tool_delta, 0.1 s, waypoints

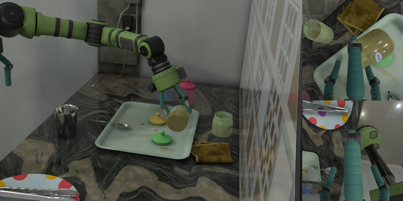R -385 352 873, 0 100 0, -84 0 -55, 102. L 124 513 1149, 46 84 -29, -41 -9 -91, 68. Camera 594, 2 38 92, 100 -5 0

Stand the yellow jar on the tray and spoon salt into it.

R500500500 L500510481507506518485
